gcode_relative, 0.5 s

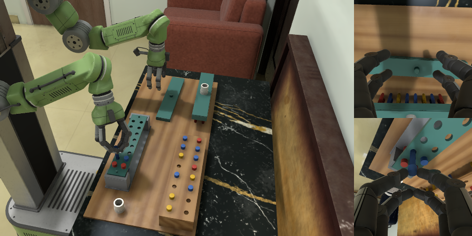R 394 -185 855, 27 -33 -91, 77 64 0, 11, tips 18 -14 146, 18 13 146, -18 7 143, -18 -7 143. L 426 223 823, 0 0 -100, 0 100 0, 71, tips 18 43 146, 18 -43 146, -18 -43 146, -18 43 146. Base. Camera 668 -792 1597, -11 72 -69, 98 18 4

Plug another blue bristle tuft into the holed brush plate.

T1 G91 G1 X0.5 Y1.2 Z-37.2 A0.0 B0.0 C0.0 S0.0
T2 G91 G1 X0.0 Y0.0 Z0.0 A0.0 B0.0 C0.0 S71.0
